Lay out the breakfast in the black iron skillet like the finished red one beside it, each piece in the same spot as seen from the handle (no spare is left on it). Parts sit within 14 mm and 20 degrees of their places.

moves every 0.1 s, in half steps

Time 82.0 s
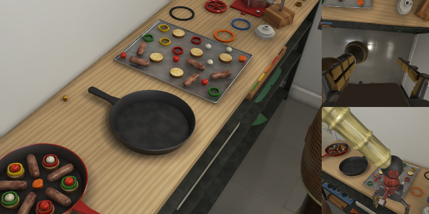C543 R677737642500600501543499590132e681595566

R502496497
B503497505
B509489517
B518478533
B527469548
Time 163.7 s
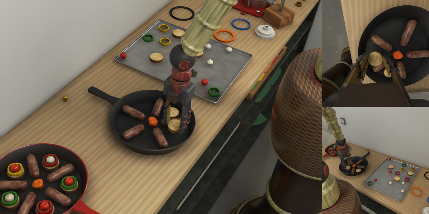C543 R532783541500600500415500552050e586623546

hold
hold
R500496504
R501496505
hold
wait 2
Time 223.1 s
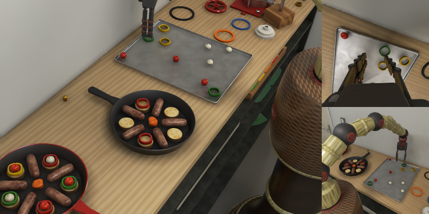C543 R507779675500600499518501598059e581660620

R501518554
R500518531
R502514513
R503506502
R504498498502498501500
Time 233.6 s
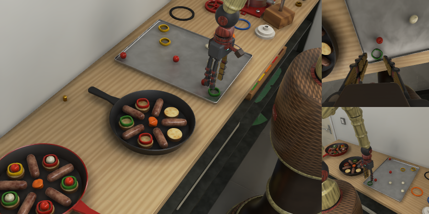C543 R572782601500600499566501575054e604615585

R513514505503494499500
hold
R504500498500498500500
hold
hold
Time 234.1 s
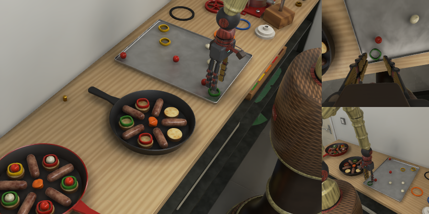C543 R573784602500600500565500576054e604616586

R502502501
R500510500
R501522498
R501528498
R504530498
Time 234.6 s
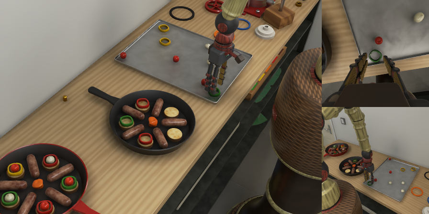C543 R573790602501600500565500576054e601620587

R503526499
R503518499
R503510499502500501488
hold
R502500497
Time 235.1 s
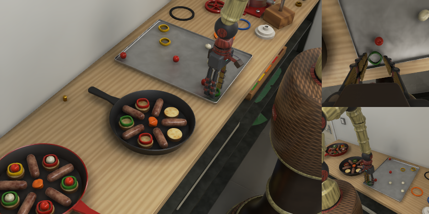C543 R573794602500600500565500576053e598624589

hold
hold
R503498499
hold
hold
hold
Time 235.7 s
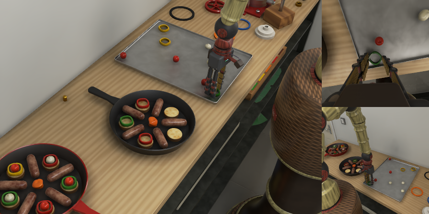C543 R573794602500600500565500576045e598624588

R503488499
R503476499
R501460498500498500500
R499452497500492500500
R496458495500480500500
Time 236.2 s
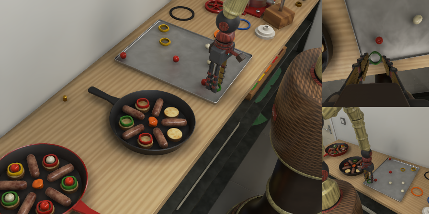C543 R573786601500600500561500579045e602618586

R492470493498468499500
R489478491498462499500
R486480489500462500500
R485482486500462500500
R484484484499462502500
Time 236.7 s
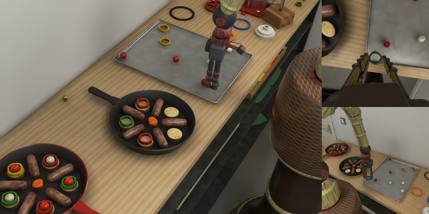C543 R569781599500600500530500595045e603614583

R484488484499462502500
R484490484500462500500
R484490484500462500500
R483490485499462502500
R483492485499462502500
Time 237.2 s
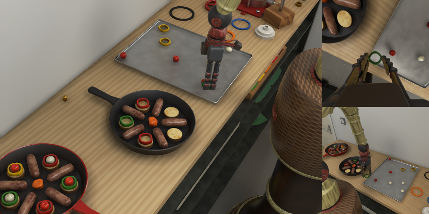C543 R564779595500600500495500600045e602613580

R482494483500462500500
R482494483500462500500
R482494483500462500500
R483494485499462502500
R483494485499462502500
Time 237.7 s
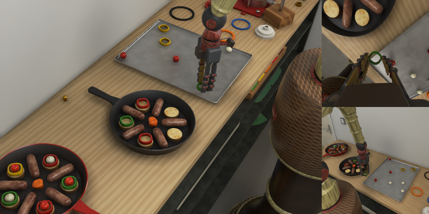C543 R559778591500600500463500593045e600613576

R481494484499462502500
R481496484500462500500
R482496483500462500500
R482496483500462500500
R484496484500462500500
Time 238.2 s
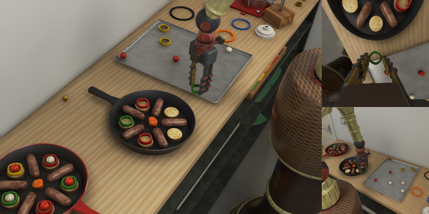C543 R553777586500600500430500572045e598614573

R483498485497462501500
R481498484499462502500
R481496484499462502500
R481496484500462500500
R483498485500462500500
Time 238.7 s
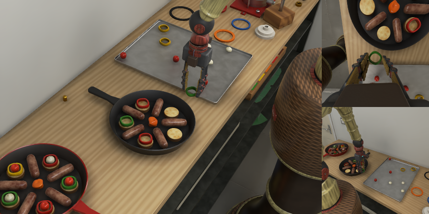C543 R548777582500600500409500542045e595615571

R483498485500462500500
R483498485499462502500
R481498484499462502500
R484498484500462500500
R483498485500462500500
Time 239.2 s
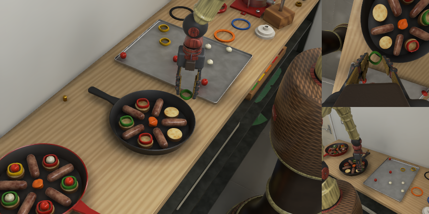C543 R543778577500600500400500508045e593617568

R483500485499462502500
R481500484499462502500
R481498484500462500500
R483498485500462500500
R483502485499462502500
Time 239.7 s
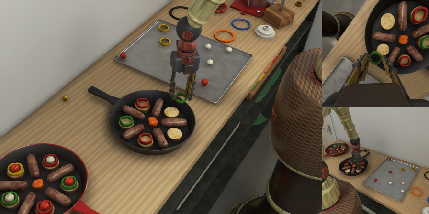C543 R537779573500600500404500472045e590619565

R483502485499462502500
R483502485500462500500
R483504485500462500500
R485506486498462499500
R487506487497464501500
